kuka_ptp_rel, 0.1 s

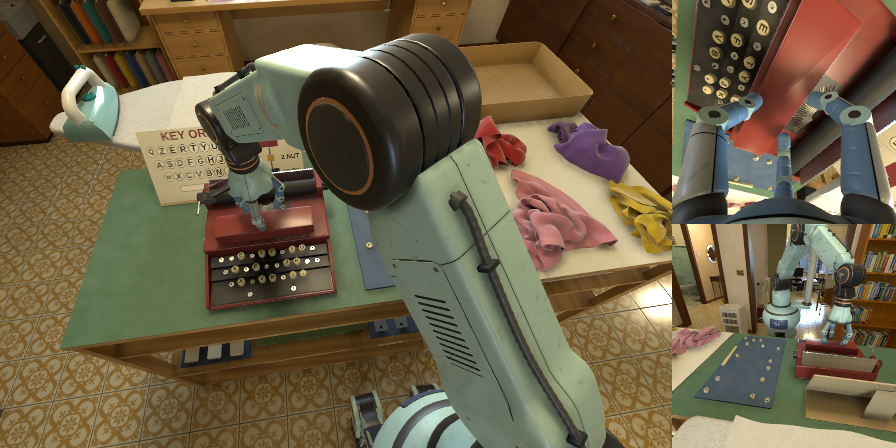R joints -33 36 81 -5 56 35, 473 313 957, 0 -1 -100, 100 1 0, 61, tips 0 -37 150, 34 19 150, -34 20 150. Torso joints 277. Base. Head -8 56. Camera 43 200 1515, 55 -8 -83, -14 -99 0

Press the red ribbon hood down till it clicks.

GRIP(47.7)
SET_thumb({thumb_x 0.0, thumb_y 3.6, thumb_z -0.1})
SET_index({index_x -2.2, index_y -1.3, index_z 0.1})
SET_middle({middle_x 2.2, middle_y -0.9, middle_z 0.2})
